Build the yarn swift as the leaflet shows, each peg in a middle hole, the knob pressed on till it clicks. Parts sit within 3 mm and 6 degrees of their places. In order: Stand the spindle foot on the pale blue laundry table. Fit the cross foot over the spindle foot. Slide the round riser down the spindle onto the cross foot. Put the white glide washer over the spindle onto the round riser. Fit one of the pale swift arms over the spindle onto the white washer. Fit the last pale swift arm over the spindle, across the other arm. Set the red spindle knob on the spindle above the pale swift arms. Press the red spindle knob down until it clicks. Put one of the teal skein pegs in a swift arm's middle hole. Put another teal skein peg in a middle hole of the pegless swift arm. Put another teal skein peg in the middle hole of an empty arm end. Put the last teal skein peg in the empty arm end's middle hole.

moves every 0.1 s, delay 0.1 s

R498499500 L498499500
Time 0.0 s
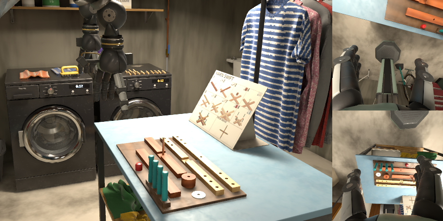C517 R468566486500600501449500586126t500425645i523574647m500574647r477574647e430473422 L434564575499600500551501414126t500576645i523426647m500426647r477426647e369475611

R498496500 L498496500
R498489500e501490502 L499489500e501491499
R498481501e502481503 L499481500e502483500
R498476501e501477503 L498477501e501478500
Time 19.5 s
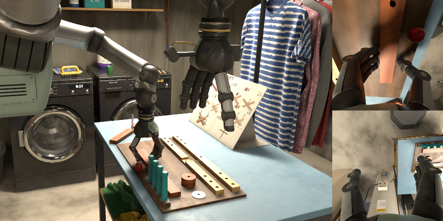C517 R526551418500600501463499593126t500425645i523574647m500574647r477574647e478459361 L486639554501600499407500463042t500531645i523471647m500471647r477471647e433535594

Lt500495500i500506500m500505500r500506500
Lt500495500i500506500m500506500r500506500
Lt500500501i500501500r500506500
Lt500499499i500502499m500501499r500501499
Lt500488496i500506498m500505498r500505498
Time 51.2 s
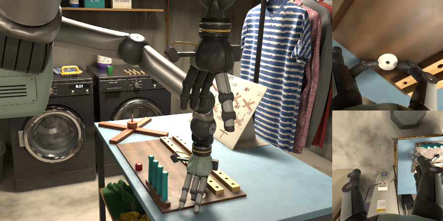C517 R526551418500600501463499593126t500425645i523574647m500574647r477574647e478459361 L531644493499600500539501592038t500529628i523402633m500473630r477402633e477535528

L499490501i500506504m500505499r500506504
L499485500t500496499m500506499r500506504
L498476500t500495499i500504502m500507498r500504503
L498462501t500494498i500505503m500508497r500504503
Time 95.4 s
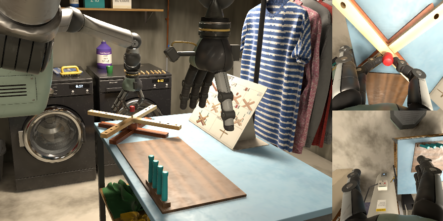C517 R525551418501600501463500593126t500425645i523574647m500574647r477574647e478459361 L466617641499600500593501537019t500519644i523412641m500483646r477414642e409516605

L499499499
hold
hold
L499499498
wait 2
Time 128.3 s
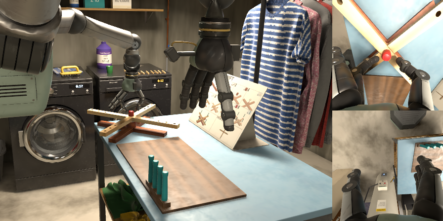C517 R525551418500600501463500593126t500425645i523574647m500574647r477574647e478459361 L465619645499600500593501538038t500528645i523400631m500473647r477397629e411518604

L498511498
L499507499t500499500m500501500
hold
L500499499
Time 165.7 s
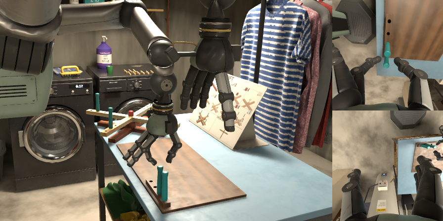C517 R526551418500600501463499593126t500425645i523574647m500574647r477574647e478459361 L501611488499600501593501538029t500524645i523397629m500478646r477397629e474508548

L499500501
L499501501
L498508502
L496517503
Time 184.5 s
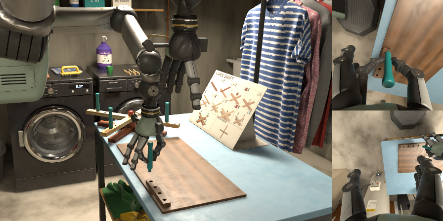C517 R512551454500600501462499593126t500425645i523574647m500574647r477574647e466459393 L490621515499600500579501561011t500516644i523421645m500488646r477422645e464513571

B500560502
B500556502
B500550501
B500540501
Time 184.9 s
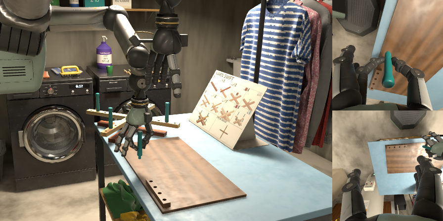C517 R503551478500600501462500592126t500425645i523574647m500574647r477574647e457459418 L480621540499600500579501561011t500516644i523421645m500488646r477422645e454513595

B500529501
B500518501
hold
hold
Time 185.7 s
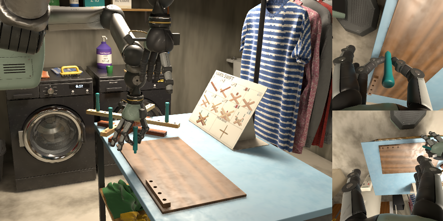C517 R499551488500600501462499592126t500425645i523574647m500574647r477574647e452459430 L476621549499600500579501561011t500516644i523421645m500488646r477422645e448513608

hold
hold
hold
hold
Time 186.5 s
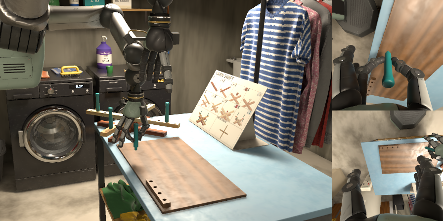C517 R499551488500600501462499592126t500425645i523574647m500574647r477574647e452459431 L476620557499600500579501561011t500516644i523421645m500488646r477422645e447512613

L499494553499500501500
L499493553
L499493554e480488531
L499494553
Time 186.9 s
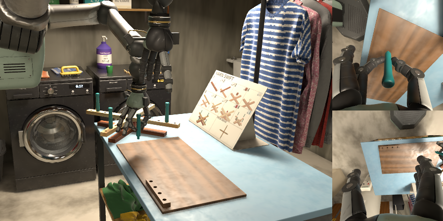C517 R499551489500600501462499592126t500425645i523574647m500574647r477574647e452459431 L477618580498600499579502561011t500516644i523421645m500488646r477422645e440509630

L500493554500501501500
L499493555
L499493554
L499494554
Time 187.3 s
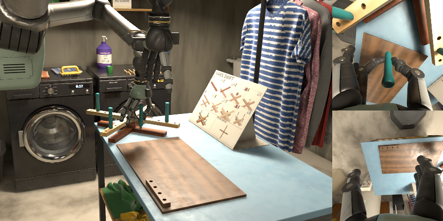C517 R499551488500600501462499592126t500425645i523574647m500574647r477574647e452459431 L478615604497600499579503561011t500516644i523421645m500488646r477422645e430505642

L500494553
L499494554e485495513
L499493553500500501500e486499512
L500493553e487506512
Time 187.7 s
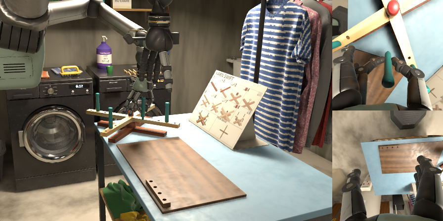C517 R499551489500600501462499592126t500425645i523574647m500574647r477574647e452459431 L479613627497600499579503561011t500516644i523421645m500488646r477422645e422503651

L499494554e490505509
L499493554e493503506
L499493553500500500500e496506504
L499494553500500501500e499508502
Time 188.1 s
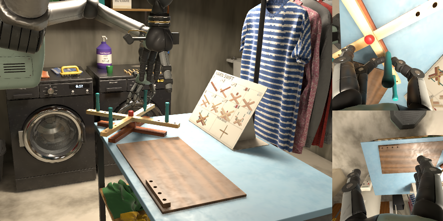C517 R499551489500600501462499592126t500425645i523574647m500574647r477574647e452459430 L480610654496600498579505560011t500516644i523421645m500488646r477422645e416505657

L499495552e506507497
L499496553
L500497553
L499502549500500501500e525522483
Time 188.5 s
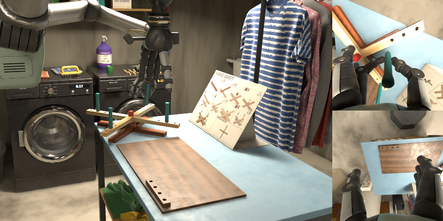C517 R499551489501600501462499592126t500425645i523574647m500574647r477574647e452459431 L481608675495600498580505560011t500516644i523421645m500487646r477422645e417507656

L499507535e525527481
L500510521e519524484
L499506510e511514490
L498501502501500499500e503506497
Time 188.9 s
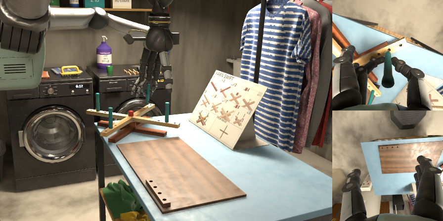C517 R499551489500600501462499592126t500425645i523574647m500574647r477574647e452459431 L482612689494600497580507560011t500516644i523421645m500487646r477422645e425516649

hold
hold
hold
hold
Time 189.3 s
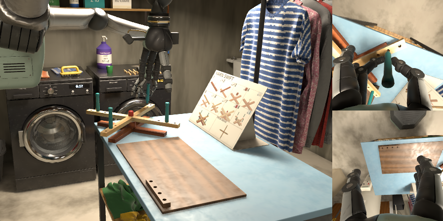C517 R498551489501600501462499592126t500425645i523574647m500574647r477574647e452459430 L482612689495600498580506560011t500516644i523421645m500487646r477422645e425517649

hold
L498499498
hold
L497499498
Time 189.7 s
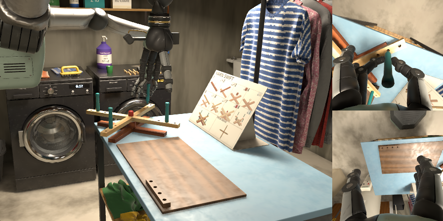C517 R499551489500600501462499592126t500425645i523574647m500574647r477574647e452459430 L482612689495600498580506560011t500516644i523421645m500487646r477422645e425517649

hold
hold
L497502498501500498500t500477488m500535479
L497503497503500496500
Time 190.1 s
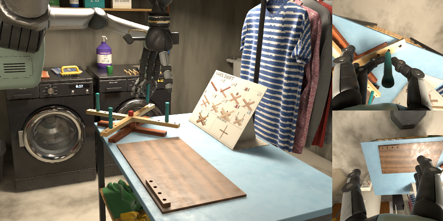C517 R499551489500600501462499592126t500425645i523574647m500574647r477574647e452459430 L482612688495600498580505560011t500516644i523421645m500487646r477422645e425517650

L498504498502500496500
L499506499501500498500
L499508499
L499508499
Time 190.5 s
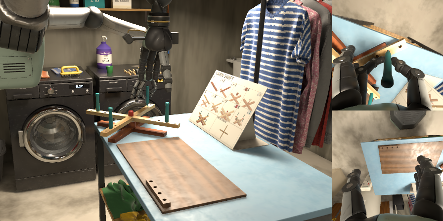C517 R498551489501600501462500592126t500425645i523574647m500574647r477574647e452459430 L481615688499600500580500560011t500516644i523421645m500487646r477422645e419515655

L499507499
L498506499
L498506499
L498506500
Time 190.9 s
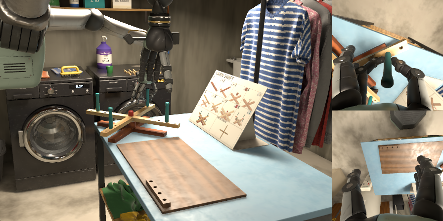C517 R499551489500600501462499592126t500425645i523574647m500574647r477574647e452459430 L481619688499600500580501560011t500516644i523421645m500487646r477422645e420518654

hold
L499500499
hold
hold
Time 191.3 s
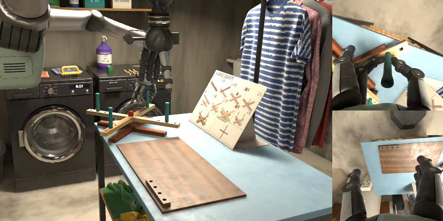C517 R499551489500600501462499592126t500425645i523574647m500574647r477574647e452459430 L482620688499600500580500560011t500516643i523421645m500487646r477422645e420519654

Lt500482492m500528486
Lt500494498m500510497
Lt500501500m500501500
Lm500500499
Lt500501500m500500499
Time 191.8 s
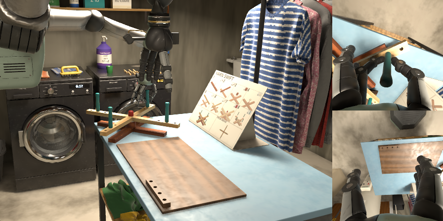C517 R498551489500600501462499592126t500425645i523574647m500574647r477574647e452459430 L482620688499600500580500560013t500516644i523421645m500486647r477422645e420519654

Lm500500499
Lt500503500m500498500
Lt500508500i500492496m500492500r500492496
Lt500514500i500486492m500486500r500486493
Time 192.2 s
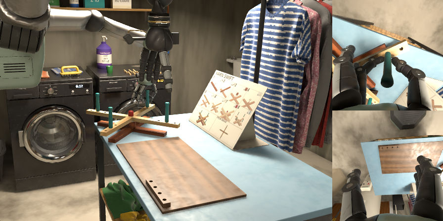C517 R499551489500600501462499592126t500425645i523574647m500574647r477574647e452459430 L482620688499600500580500560016t500518644i523421645m500484646r477422645e420519654

Lt500514501i500486492m500486500r500486492
Lt500514501i500489492m500487500r500487491
Lt500513500i500491493m500489500r500488491
Lt500513500i500495496m500489500
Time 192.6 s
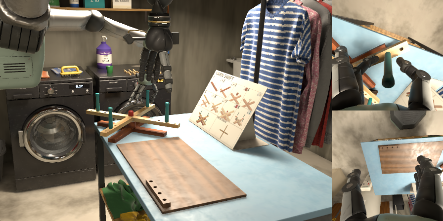C517 R499551489500600501462499592126t500425645i523574647m500574647r477574647e452459430 L482620688499600500580500560044t500532645i523406636m500470646r477408637e420519654

Lt500513500m500488500
Lt500513500i500496496m500488500r500497497
Lt500509500i500496496
Lt500504500i500496496
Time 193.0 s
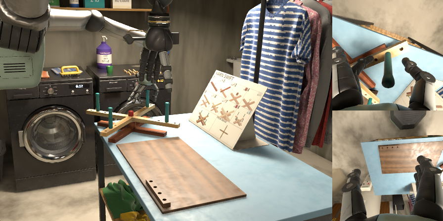C517 R499551489500600501462499592126t500425645i523574647m500574647r477574647e452459430 L482620688499600500580500560071t500545645i523402633m500457647r477399631e420519654

Li500493494
L498498499
L498489499i500496496m500499500
L499478499i500498498
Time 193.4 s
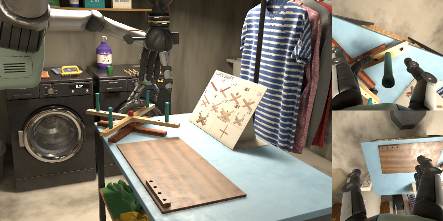C517 R499551489500600501462499592126t500425645i523574647m500574647r477574647e452459430 L481620688499600500580501560079t500549645i523399631m500453647r477398629e420519654

L499464499
L497455498
L492452494
L485454488
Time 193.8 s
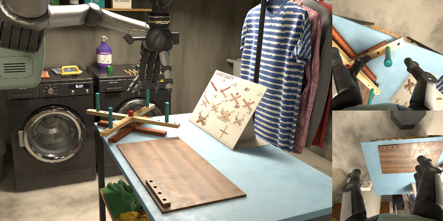C517 R499551489500600501462499592126t500425645i523574647m500574647r477574647e452459430 L482606688499600501580500560079t500549645i523397629m500452647r477398629e417510656

L477460481
L470466476
L468469474e464476511
L469473474e467479508
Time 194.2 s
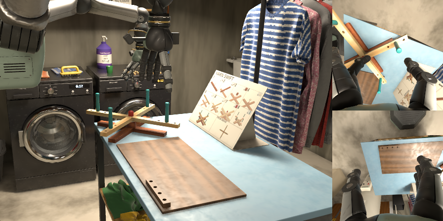C517 R498551489500600501462499592126t500425645i523574647m500574647r477574647e452459430 L472588681500600501580500560080t500549645i523397629m500452647r477398629e403498663

L475480479e476487505
L483487485e486492502
L492494492e496494499
hold
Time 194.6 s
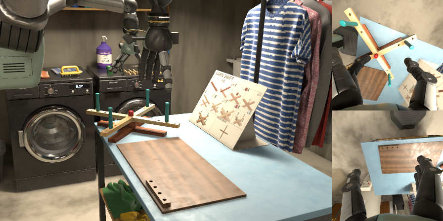C517 R498551489500600501462499592126t500425645i523574647m500574647r477574647e452459431 L461579672500600501580500560080t500549645i523397629m500452647r477398629e390491666

hold
L499499500
hold
hold
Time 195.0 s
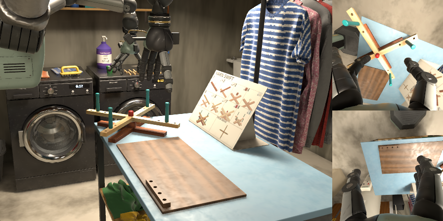C517 R499551489500600501462499592126t500425645i523574647m500574647r477574647e452459431 L461579672499600500580501560080t500549645i523397629m500452647r477398629e390490666

hold
hold
hold
hold
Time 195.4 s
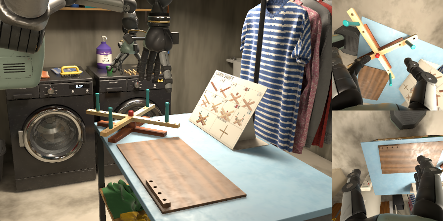C517 R498551489500600501462499592126t500425645i523574647m500574647r477574647e452459431 L461579672499600500580501560080t500549645i523397629m500452647r477398629e390490666

hold
hold
hold
hold
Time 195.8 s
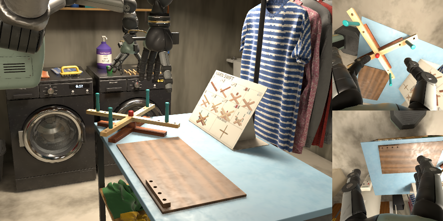C517 R498551489500600501462499592126t500425645i523574647m500574647r477574647e452459431 L461579672499600500580501560080t500549645i523397629m500452647r477398629e390490666

done
